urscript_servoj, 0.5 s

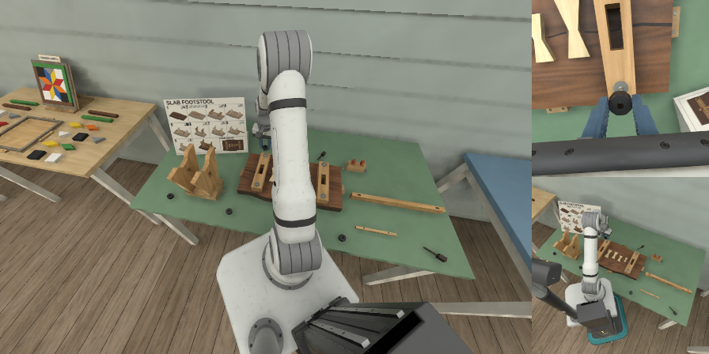R joints 19 36 104 0 39 -159, 564 -177 144, 1 0 -100, 64 77 0, 29. Torso joints 535. Base. Camera -12 116 777, 52 -27 -81, -46 -89 0
servoj([0.3381, 0.6273, 1.8178, -0.0014, 0.6862, -2.7831])
rq_move(189)
set_torso([0.535])
set_base([0.000, 0.000, 0.0000])

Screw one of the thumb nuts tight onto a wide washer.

servoj([0.3394, 0.7046, 1.8060, -0.0009, 0.6210, -2.7838])
rq_move(254)
